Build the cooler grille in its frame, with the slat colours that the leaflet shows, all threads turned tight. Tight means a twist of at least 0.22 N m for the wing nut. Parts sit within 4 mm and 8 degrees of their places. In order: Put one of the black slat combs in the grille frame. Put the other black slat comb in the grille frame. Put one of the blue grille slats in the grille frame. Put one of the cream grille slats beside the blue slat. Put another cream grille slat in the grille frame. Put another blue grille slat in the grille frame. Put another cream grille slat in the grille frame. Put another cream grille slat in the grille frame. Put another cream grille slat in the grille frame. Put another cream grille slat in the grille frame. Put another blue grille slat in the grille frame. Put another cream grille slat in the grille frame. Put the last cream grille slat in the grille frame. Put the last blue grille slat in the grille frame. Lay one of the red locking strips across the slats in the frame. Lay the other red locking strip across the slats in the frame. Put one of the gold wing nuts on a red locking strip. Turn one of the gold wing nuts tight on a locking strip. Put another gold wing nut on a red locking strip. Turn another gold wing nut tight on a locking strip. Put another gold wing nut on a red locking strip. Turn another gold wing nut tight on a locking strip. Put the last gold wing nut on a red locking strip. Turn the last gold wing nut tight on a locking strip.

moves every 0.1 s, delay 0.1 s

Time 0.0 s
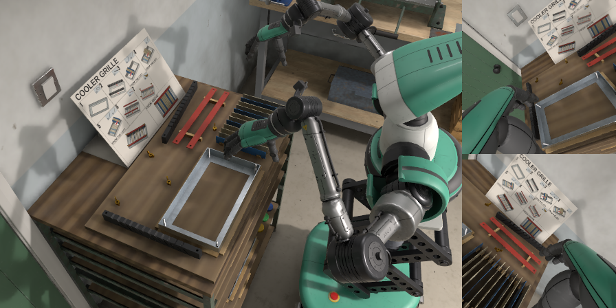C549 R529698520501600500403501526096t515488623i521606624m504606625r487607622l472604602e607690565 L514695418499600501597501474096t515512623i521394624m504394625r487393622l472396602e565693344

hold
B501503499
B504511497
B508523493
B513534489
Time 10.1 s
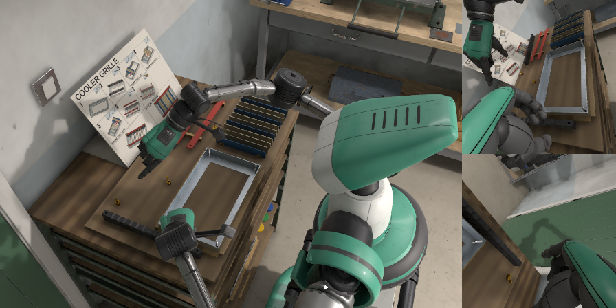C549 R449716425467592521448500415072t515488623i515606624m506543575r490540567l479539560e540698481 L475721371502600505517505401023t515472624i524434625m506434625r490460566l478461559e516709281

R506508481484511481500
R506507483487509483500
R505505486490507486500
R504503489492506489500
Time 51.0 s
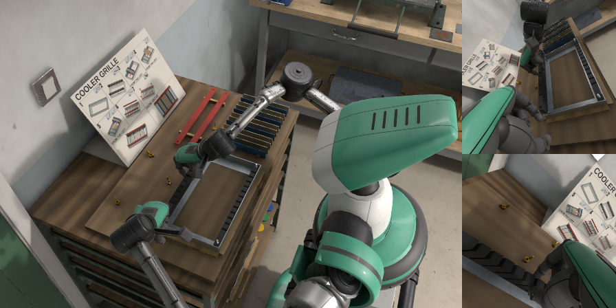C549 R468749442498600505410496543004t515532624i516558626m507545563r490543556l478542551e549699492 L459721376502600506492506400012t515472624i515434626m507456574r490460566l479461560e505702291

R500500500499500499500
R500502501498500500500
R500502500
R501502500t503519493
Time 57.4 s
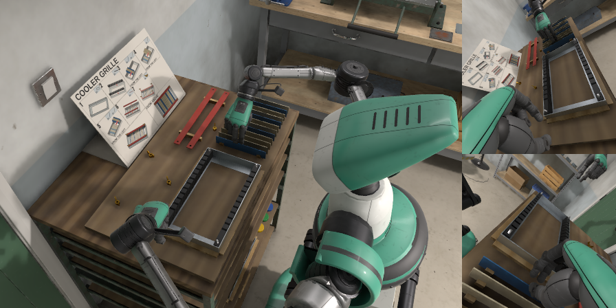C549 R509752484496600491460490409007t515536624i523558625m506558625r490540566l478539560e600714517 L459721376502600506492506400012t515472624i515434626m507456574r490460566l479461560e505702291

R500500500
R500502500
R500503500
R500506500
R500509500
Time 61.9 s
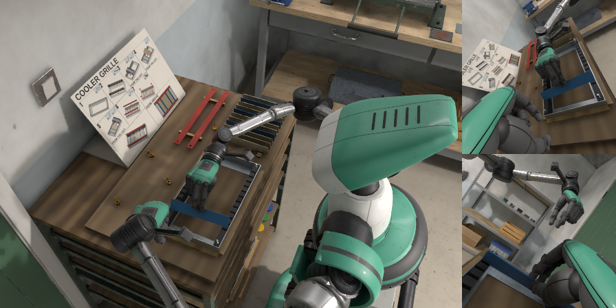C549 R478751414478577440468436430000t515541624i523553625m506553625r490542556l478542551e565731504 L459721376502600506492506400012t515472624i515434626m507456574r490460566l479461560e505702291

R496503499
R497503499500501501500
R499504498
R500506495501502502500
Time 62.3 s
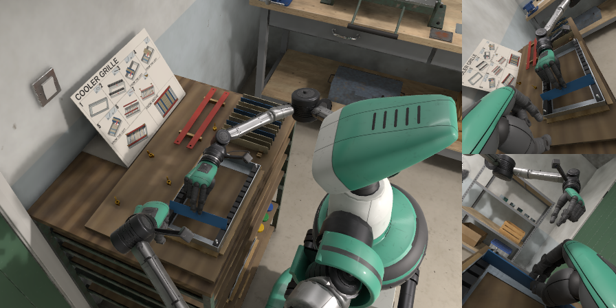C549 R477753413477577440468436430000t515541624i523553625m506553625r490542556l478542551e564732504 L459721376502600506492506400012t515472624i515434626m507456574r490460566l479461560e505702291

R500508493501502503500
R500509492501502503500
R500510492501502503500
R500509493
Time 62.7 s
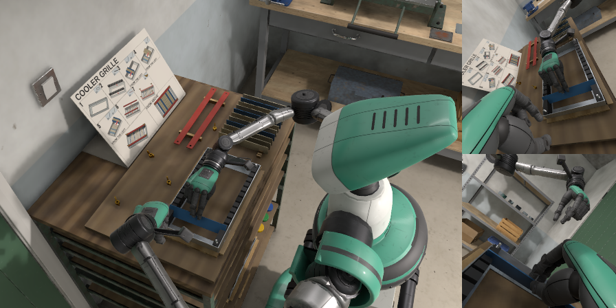C549 R476756411473577442468436430000t515541624i523553625m506553625r490542556l478542551e564733503 L459721376502600506492506400012t515472624i515434626m507456574r490460566l479461560e505702291

R499508495
R498504497
R499501499
hold
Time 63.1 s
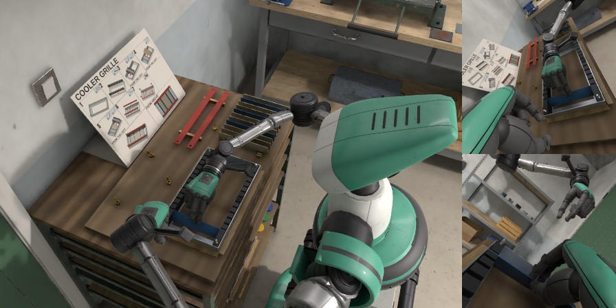C549 R476759409472577442469436430000t515541624i523553625m506553625r490542556l478542551e563735502 L459721376502600506492506400012t515472624i515434626m507456574r490460566l479461560e505702291

hold
Rt501508497i499495498m500496498
R501499501t501500500i500499500m500499500
R501498501t500499500i500501500m500501500
R501498501t500499500i500501500m500502500
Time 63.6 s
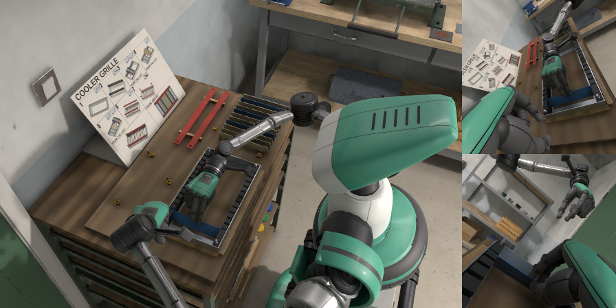C549 R476759409472577442468436430000t515539624i524554626m506554625r490542556l478542551e563735502 L459721376502600506492506400012t515472624i515434626m507456574r490460566l479461560e505702291

R501496502t500498500i500502500m500502500
R502493505t500498500i500503500m500503500
R506487511501500499500
R510484519502500499500i500503500r500498502l500499501e512483512
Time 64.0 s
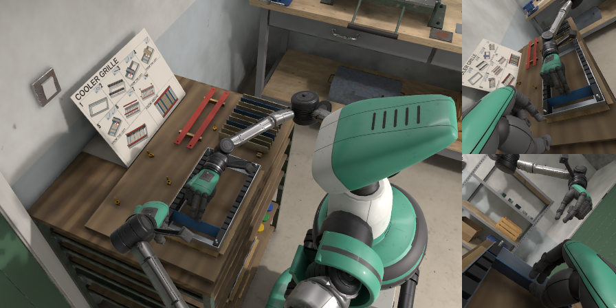C549 R477757411472577443468436430004t515537624i523556626m506556625r490542556l478542551e564734503 L459721376502600506492506400012t515472624i515434626m507456574r490460566l479461560e505702291

R514487531505500498500t500499500m500501500r500498506l501498505
R518492540508500496500l501497504
R521496546509499495500m500501500l501499505
R522498549510499495500r500500502l500500503e529482514
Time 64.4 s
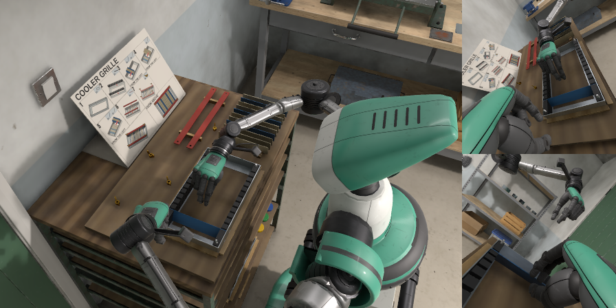C549 R483752424474582449466443425007t515536624i523558626m506558625r490540561l479540555e571727509 L459721376502600506492506400012t515472624i515434626m507456574r490460566l479461560e505702291

R523499550511499494500t500499500r500500502l500500503e531481513
R523498551511500494500r500500502e529483510
R523500551511500494500r500500502e528487508
R522500551511499494500r500500502l501500501e526488506
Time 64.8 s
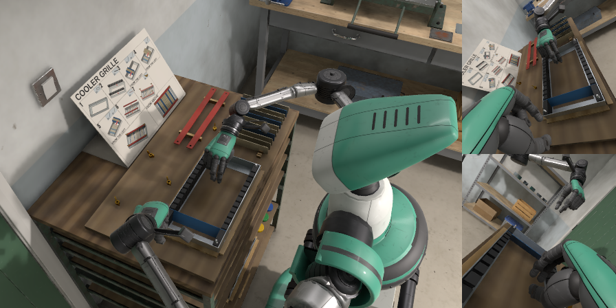C549 R492752446481590461463457418008t515535624i523559626m506558625r490540564l478539559e584720514 L459721376502600506492506400012t515472624i515434626m507456574r490460566l479461560e505702291

R522500550511499494500r500500502
R522499550511500494500
R523500551511500494500
R523500550511499495500
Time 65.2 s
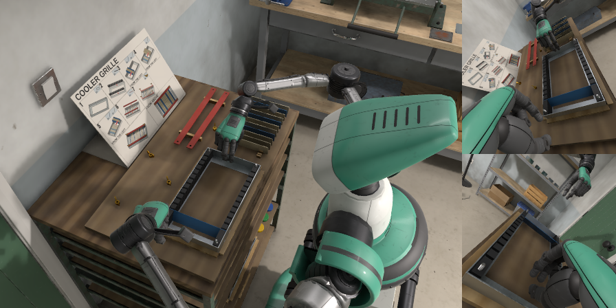C549 R502752467488596475460473413008t515535624i523559626m506558625r490540566l479539559e594716516 L459721376502600506492506400012t515472624i515434626m507456574r490460566l479461560e505702291

R521502548511499495500
R519502543510500495500
R514502532507500496500e508494500
R509502519504500497500
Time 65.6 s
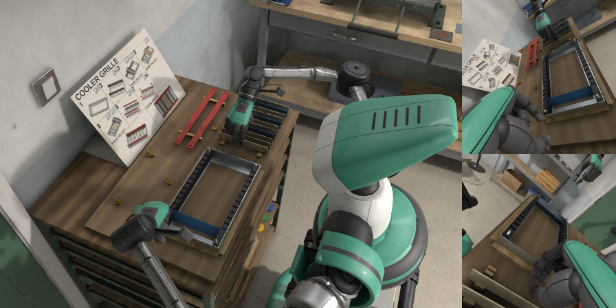C549 R511753487495599490459488409008t515535624i523559626m506558625r490540566l479539559e602714517 L459721376502600506492506400012t515472624i515434626m507456574r490460566l479461560e505702291

R504502508
R501501503501500499500
hold
hold
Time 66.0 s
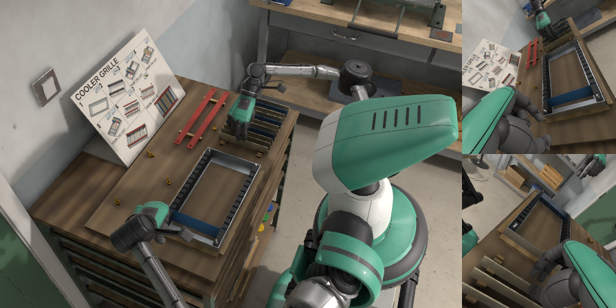C549 R512753489496600491459491409008t515535624i523559626m506558625r490540566l479539559e603714517 L459721376502600506492506400012t515472624i515434626m507456574r490460566l479461560e505702291

R500501499
R500503499
R500507500500499501500
R500509500
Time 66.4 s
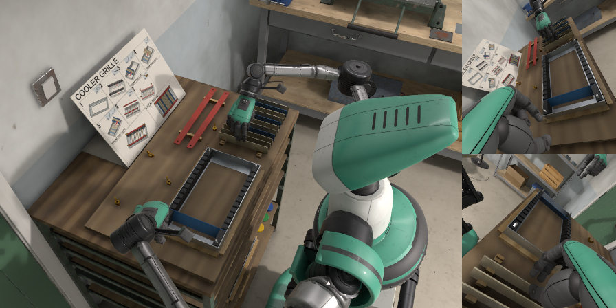C549 R512754489496600491459491409008t515535624i523559626m506558625r490540566l479539559e603714517 L459721376502600506492506400012t515472624i515434626m507456574r490460566l479461560e505702291

R500510500
R500509500t500502500i500496499m500497500
R500507500t500505500i500494499m500495500
R500504500i500494500m500495500
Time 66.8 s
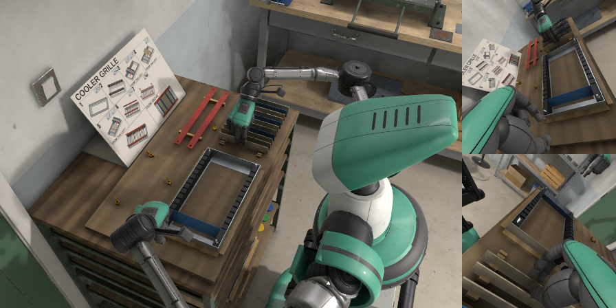C549 R512758489495600491460490409005t515536624i524556625m506557625r490540566l479539559e603715517 L459721376502600506492506400012t515472624i515434626m507456574r490460566l479461560e505702291

Rt500504500i500496500m500495500
Rt501502499i500499499m500499499
Rt501509497i499497498m500497498r500500498l500500499
Rt502515494i498494497m499495496r500500497l500500497
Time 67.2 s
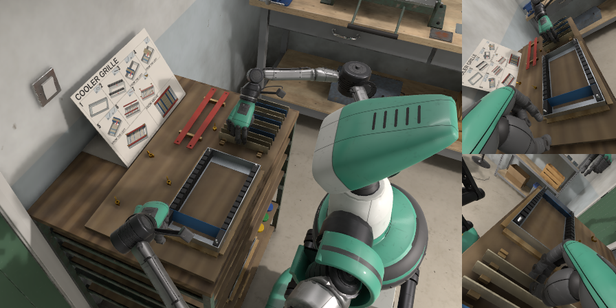C549 R512759489495600491460490409000t515539624i524553625m506553625r490540566l479539559e603715517 L459721376502600506492506400012t515472624i515434626m507456574r490460566l479461560e505702291

R501499500t502516494i498493497m499493496r500500497
R501495500i498492497r500500497l501500497
R500490500r500500497
R499481498499500500500m500493497r500500497l501501498
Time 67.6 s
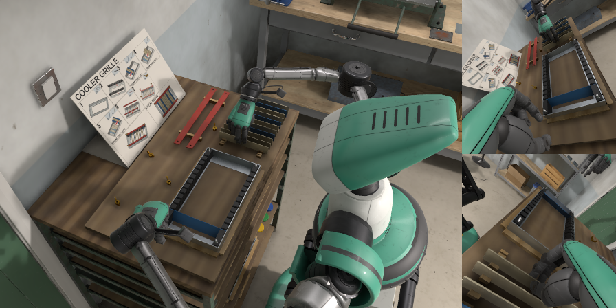C549 R512758489495600491460490409000t515541624i523553625m506553624r490540562l479540556e603715517 L459721376502600506492506400012t515472624i515434626m507456574r490460566l479461560e505702291

R497474494498500500500r500500497l500500498
R493472483496500501500
R488475472493500502500r500501497l500500498
R482481461490500504500
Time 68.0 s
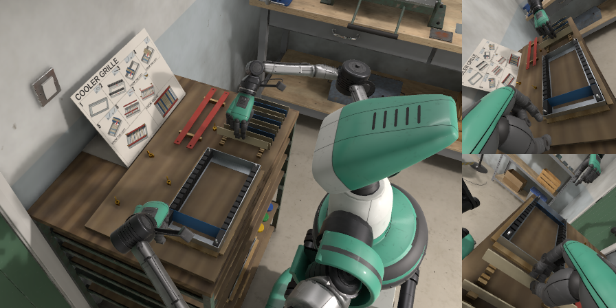C549 R510748485494599487460486409000t515541624i523553625m507553625r490540559l479540554e601714517 L459721376502600506492506400012t515472624i515434626m507456574r490460566l479461560e505702291

R479487455489500504500e481500499
R478494451488499504500r500501499l500501499e481502499
R477498449487499505500e479505498
R477503449487500505500e478510497
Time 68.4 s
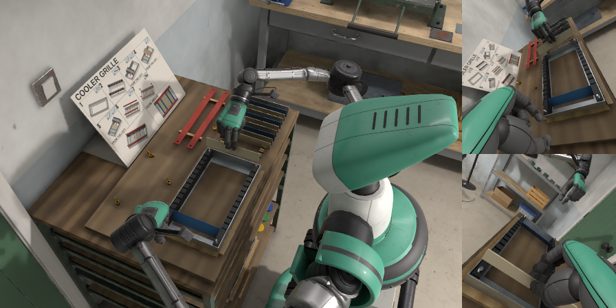C549 R500744463489595470462468413000t515541624i523553625m507553625r490541557l478541552e592715516 L459721376502600506492506400012t515472624i515434626m507456574r490460566l479461560e505702291

R477503450487500505500r499501499l500501499e477511496
R478505450487500504500e474514494
R477506450487500504500e472516492
R476505450487500505500e471518490
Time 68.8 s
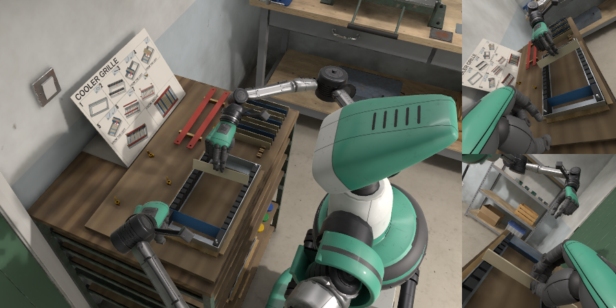C549 R491745444485588455464453419000t515541624i523553625m507553625r490542556l478542551e584718514 L459721376502600506492506400012t515472624i515434626m507456574r490460566l479461560e505702291

R477506450487500505500e471521488
R480508456489500504500e474524486
R484509464491501503500e480527485
R490510478494501502500
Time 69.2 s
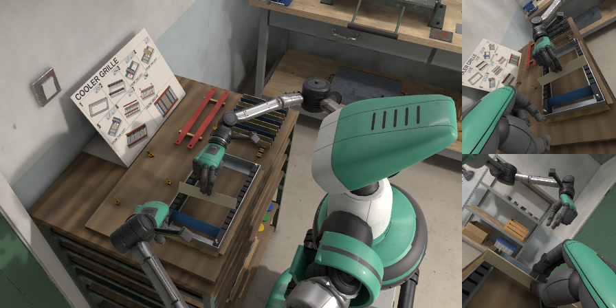C549 R482747424481579442467439428000t515541624i523553625m507553625r490542556l478542551e572726509 L459721376502600506492506400012t515472624i515434626m507456574r490460566l479461560e505702291

R495508489
R498504497499500501500
R500501499499500501500
hold
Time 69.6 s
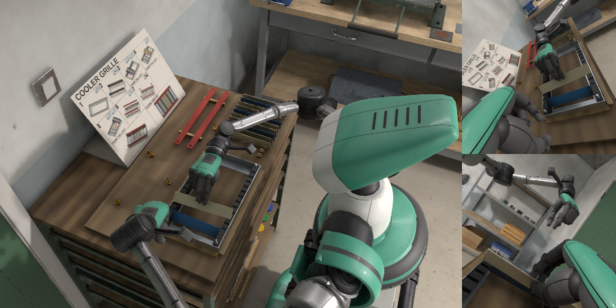C549 R480750420479576438468435431000t515541624i523553625m507553625r490542556l478542551e569732506 L459721376502600506492506400012t515472624i515434626m507456574r490460566l479461560e505702291

hold
R500502499
R499505498501501500500
R498506497
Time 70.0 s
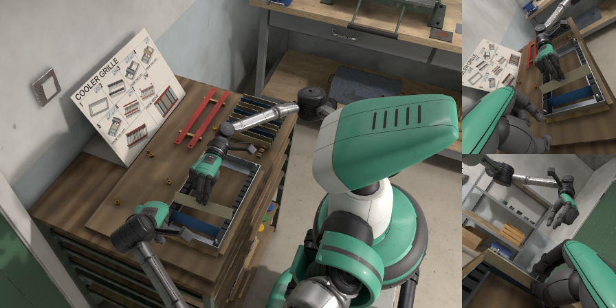C549 R480751419479576439468435431000t515541624i523553625m507553625r490542556l478542551e569733506 L459721376502600506492506400012t515472624i515434626m507456574r490460566l479461560e505702291

R497505497
R497505498
R497503499
R498503498
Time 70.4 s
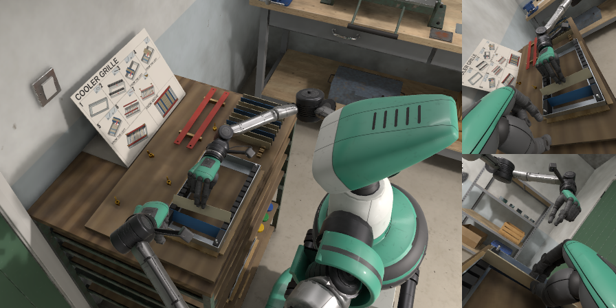C549 R479753419479576439467435431000t515541624i523553625m507553625r490542556l478542551e568733505 L459721376502600506492506400012t515472624i515434626m507456574r490460566l479461560e505702291

R499504497501501501500
R500506495502502503500
R500507494502503504500t501514495r500501500
R499510493501502503500
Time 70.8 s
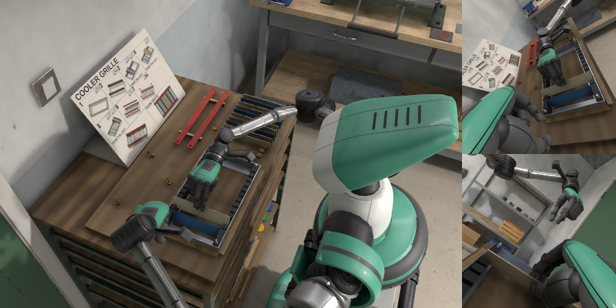C549 R478755417475577441468436430000t515541624i523553625m507553625r490542556l478542551e568734505 L459721376502600506492506400012t515472624i515434626m507456574r490460566l479461560e505702291

R499511492501501502500
R499510493500501501500
R499507495
R499504497
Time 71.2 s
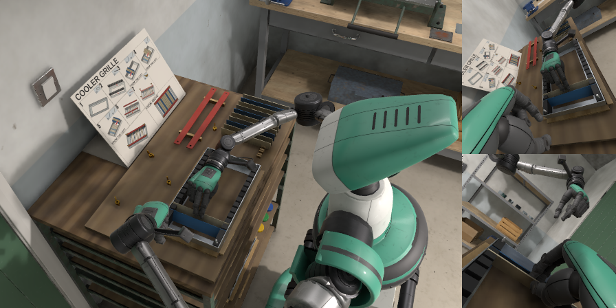C549 R478759414472576442468435431000t515541624i523553625m507553625r490543556l478542551e567737504 L459721376502600506492506400012t515472624i515434626m507456574r490460566l479461560e505702291

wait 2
R500500500t500507497i499496498m499496498
R500499500t500499500i500499500m500499500
R501498501i500501500m500501500
Rt500499500i500502500m500502500
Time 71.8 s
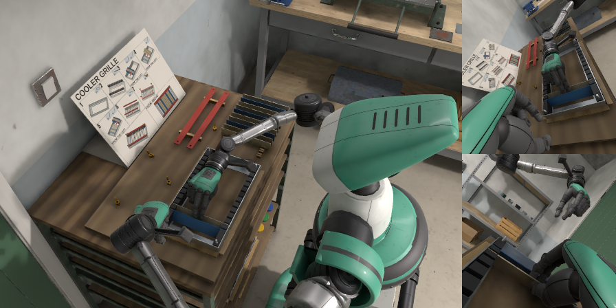C549 R478759414472576442468435431000t514540624i523553625m506553625r490543556l478542551e567737503 L459721376502600506492506400012t515472624i515434626m507456574r490460566l479461560e505702291

R501496502t500499500i500502500m500502500
R502492504t500498500i500502500m500502500
R505487511502500499500i500502500e505486508
R509484519503500498500e510481512
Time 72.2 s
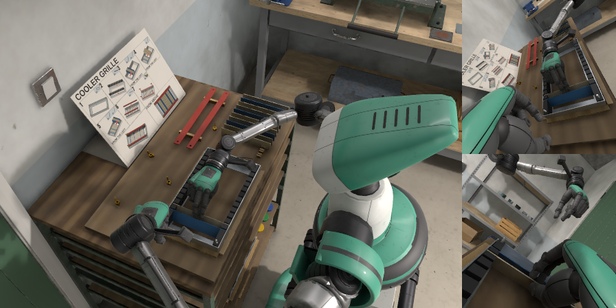C549 R478758415472576442468435431003t514538624i523556625m506556625r490543556l478542551e567736504 L459721376502600506492506400012t515472624i515434626m507456574r490460566l479461560e505702291

R514486531506500497500i500501500m500502500r500500503l500499501e518479515
R519492540508500496500t501499500i500501500r500499504l501498505e525481516
R521496547510499496500r500498507l500498504e528481515
R522499549510499495500r500499504l501498504e529483513
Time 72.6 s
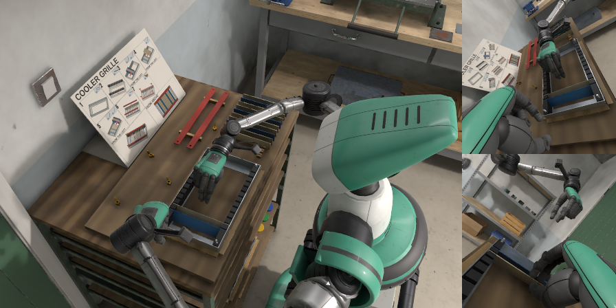C549 R485753429476583449465444425006t515536624i523557625m506558625r490542559l478540554e577727512 L459721376502600506492506400012t515472624i515434626m507456574r490460566l479461560e505702291

R522499549511499495500t500499500r500500503l501499504e528485510
R523500549511499495500r500500502l501500504e528486508
R523500550511500495500r500500502e528485507
R523500551511500494500i500501500
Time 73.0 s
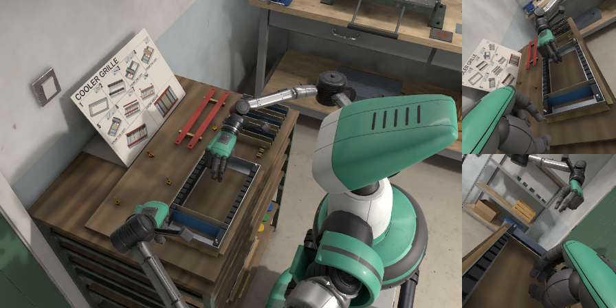C549 R494753450481591462463458417008t515535624i523558625m506558625r490541564l479539559e589720515 L459721376502600506492506400012t515472624i515434626m507456574r490460566l479461560e505702291

R523500550511499494500r500499501
R522500550511499495500
R522500550511499495500r500499501
R522500550511500495500
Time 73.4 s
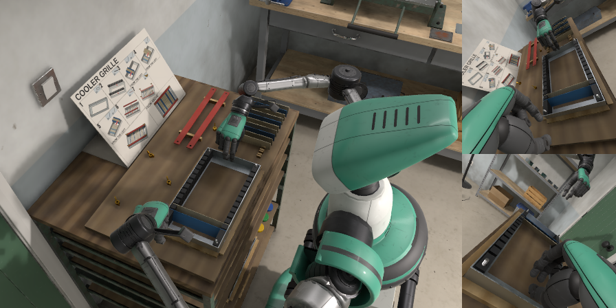C549 R503753471488596476461473412008t515535624i523559625m506558625r490541565l479539559e598717517 L459721376502600506492506400012t515472624i515434626m507456574r490460566l479461560e505702291

R522500548511500494500
R520500545510500495500
R515500534507499496500
R510500522505499497500e504495500
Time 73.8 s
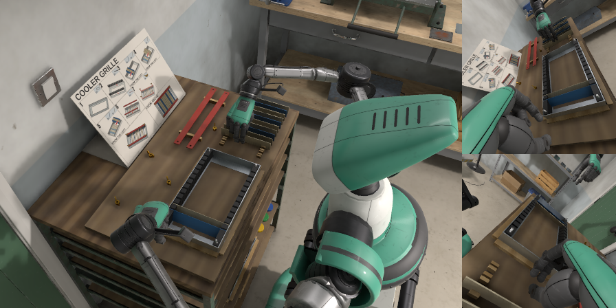C549 R511753488494599488459487410008t515535624i523559625m506558625r490540566l479539559e603716517 L459721376502600506492506400012t515472624i515434626m507456574r490460566l479461560e505702291

R504500510
R501499503
hold
hold
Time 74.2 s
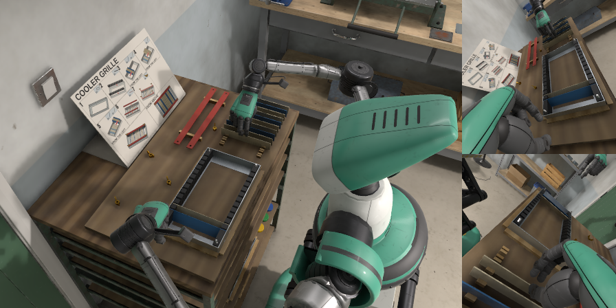C549 R514753495496600493460492409008t515535624i523559625m506558625r490540566l479539559e604715517 L459721376502600506492506400012t515472624i515434626m507456574r490460566l479461560e505702291

R500501500
R500503500
R500507500
R500509500499500501500
R500510500
